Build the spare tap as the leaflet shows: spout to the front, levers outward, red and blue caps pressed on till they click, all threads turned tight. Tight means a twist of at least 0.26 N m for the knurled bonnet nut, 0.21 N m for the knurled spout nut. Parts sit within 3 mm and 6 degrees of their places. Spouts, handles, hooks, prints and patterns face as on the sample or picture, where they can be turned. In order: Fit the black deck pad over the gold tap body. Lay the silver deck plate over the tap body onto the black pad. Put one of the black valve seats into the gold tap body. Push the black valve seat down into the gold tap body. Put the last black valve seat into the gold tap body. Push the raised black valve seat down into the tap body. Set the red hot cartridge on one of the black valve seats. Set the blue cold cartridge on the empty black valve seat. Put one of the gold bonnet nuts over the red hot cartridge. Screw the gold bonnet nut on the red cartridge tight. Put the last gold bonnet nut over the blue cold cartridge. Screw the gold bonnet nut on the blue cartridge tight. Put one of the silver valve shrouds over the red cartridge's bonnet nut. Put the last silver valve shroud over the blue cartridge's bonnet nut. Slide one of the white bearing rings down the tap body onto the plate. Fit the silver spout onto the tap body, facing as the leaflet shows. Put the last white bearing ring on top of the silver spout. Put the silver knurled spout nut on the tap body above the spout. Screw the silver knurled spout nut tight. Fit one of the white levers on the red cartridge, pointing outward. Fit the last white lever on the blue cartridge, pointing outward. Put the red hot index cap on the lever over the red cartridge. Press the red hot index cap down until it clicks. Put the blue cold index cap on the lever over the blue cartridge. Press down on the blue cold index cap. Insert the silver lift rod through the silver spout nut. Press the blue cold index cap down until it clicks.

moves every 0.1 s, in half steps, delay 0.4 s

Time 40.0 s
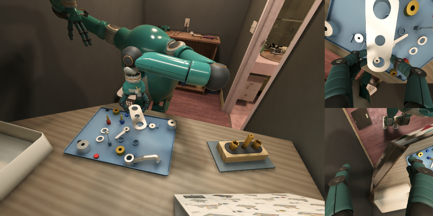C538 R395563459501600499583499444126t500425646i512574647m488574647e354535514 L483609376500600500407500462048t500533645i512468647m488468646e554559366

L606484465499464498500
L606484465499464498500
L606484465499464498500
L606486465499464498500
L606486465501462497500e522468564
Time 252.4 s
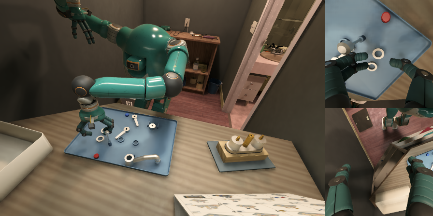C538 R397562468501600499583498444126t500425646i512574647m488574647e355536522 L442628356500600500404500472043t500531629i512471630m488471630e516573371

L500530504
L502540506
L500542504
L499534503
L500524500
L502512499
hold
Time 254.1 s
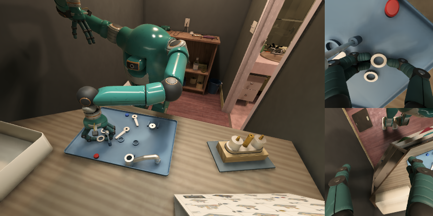C538 R397562468501600499583498444126t500425646i512574647m488574647e355536522 L443639357500600500404500472032t500525630i512477631m488475630e516578371

Lt500499499i500502499m500500499
Lt500495498i500504499m500500499
Lt500494498i500505499m500501499
L500498500t500496499i500503499
L500496500i500504499
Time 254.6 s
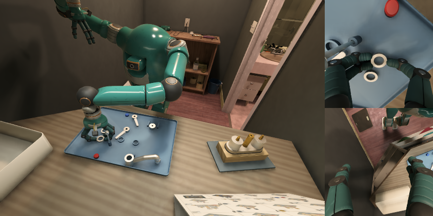C538 R397563468501600499583498444126t500425646i512574647m488574647e355536522 L442639357500600500404500472028t500525630i512479631m488481630e516578371

L500494500
L500490500t500496499i500505499m500503500
L500486500m500503499
L500482500
L500478500
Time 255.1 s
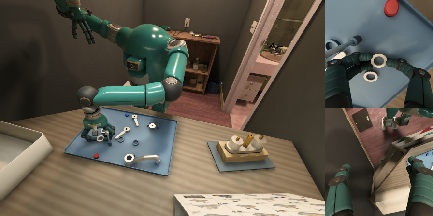C538 R397563468501600499583498444126t500425646i512574647m488574647e355536522 L442639357500600500404500472026t500523629i512480630m488480630e516578371

L500478500
L500484500
hold
hold
hold
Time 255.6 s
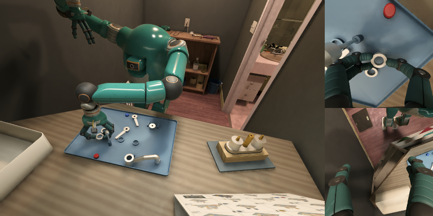C538 R397562468501600499583498444126t500425646i512574647m488574647e355536522 L442635357500600500404500472026t500523629i512480631m488481630e516576371

hold
L500478500
L500454500
L500428500
L503414501
L518408498502492499500
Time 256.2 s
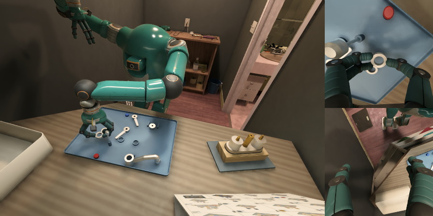C538 R397563468501600499583498444126t500425646i512574647m488574647e355536522 L442632357500600500404500472026t500523629i512480631m488481630e516575371

L540414496502484499500i500505497m500503499
L572444494500478500500
L599476491500474500500e593480497
L612492490502472499500e606484503
L612494490502472499500
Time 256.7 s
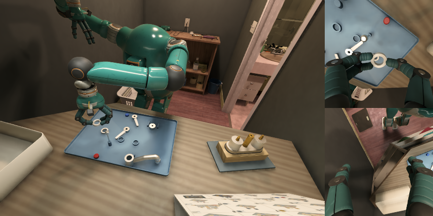C538 R397563468501600499583498444126t500425646i512574647m488574647e355536522 L445611357500600500405500468026t500523629i512480631m488481630e517565370

L611496491502474499500
L611492491501474497500
L611492491501472497500
L611492491500472500500
L611492491500472500500
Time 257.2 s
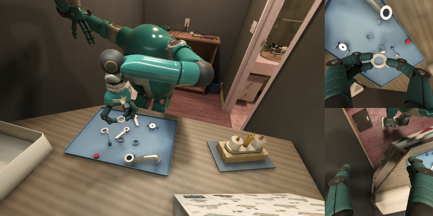C538 R397563468501600499583498444126t500425646i512574647m488574647e355536522 L472605354500600500416500446026t500523630i512480631m488481630e541560371

L611492491502472499500
L611494491501472497500
L611494491501474497500
L611492491500474500500
L612492490500472500500
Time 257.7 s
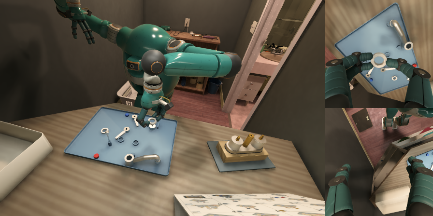C538 R397562468501600499583498444126t500425646i512574647m488574647e355536522 L503603352501600500433500426026t500523630i512480631m488481630e568554381

L612492490501472497500
L611492491501474497500
L611492491499472498500
L611492491499472498500
L611492491499474498500e518480543
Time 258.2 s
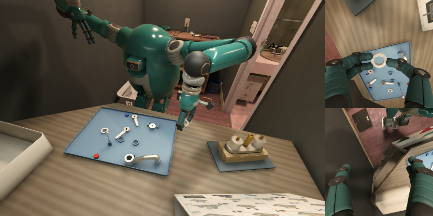C538 R397562468501600499583498444126t500425646i512574647m488574647e355536522 L533601349501600501454501411026t500523630i512480631m488481630e586543398

L612492490499472498500
L612492490499472498500
L611494491501472497500
L608494490499474498500
L602500492500474500500
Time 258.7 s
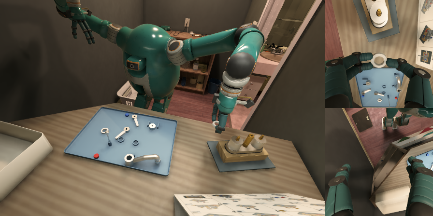C538 R397562468501600499583498444126t500425646i512574647m488574647e355536522 L563599346502600501479501402026t500523630i512480631m488481630e593534413

L577520494499478498500
L547542496499482498500
L521544499
L504534500
L500518500
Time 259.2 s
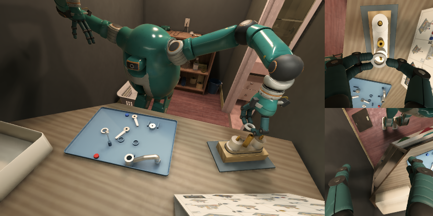C538 R397563468501600499583498444126t500425646i512574647m488574647e355536522 L592598344502600501505501400026t500523630i512480631m488481630e594532418

L500506500
hold
hold
hold
hold
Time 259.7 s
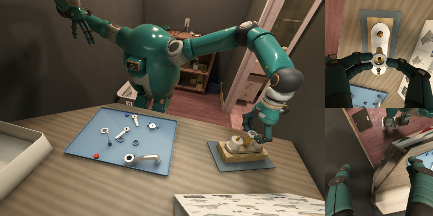C538 R397563468501600499583498444126t500425646i512574647m488574647e355536522 L597607343502600501510501401026t500523630i512480631m488481630e594533416

hold
L499502498499500503500
L499506498
L500508500499500503500
L500506500
L500504500
L500504500
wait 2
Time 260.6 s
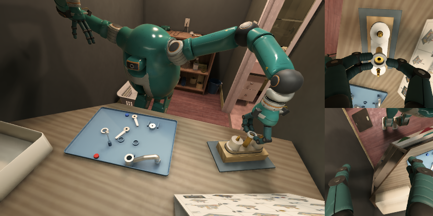C538 R397563468501600499583498444126t500425646i512574647m488574647e355535522 L596608343501600500510500401026t500523630i512480631m488481630e594533416

hold
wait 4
L500510500
L500518500
L500524500
L500528500
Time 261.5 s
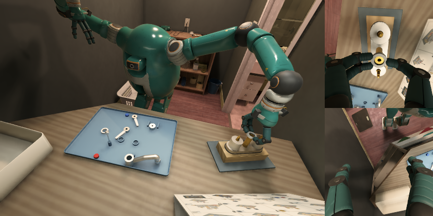C538 R397563468501600499583498444126t500425646i512574647m488574647e355535522 L596609343501600500510500401026t500523630i512480631m488481630e594533416

L500530500
L499528498
L500528500
L500528500
L500526500
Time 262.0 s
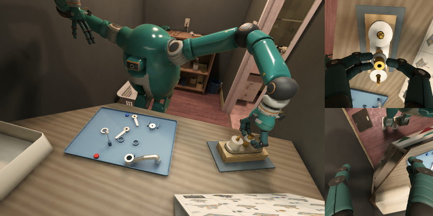C538 R397563468501600499583498444126t500425646i512574647m488574647e355536522 L596614343501600500510500401026t500523630i512480631m488481630e594534415

L500522500
L500514500
L500510500
hold
hold
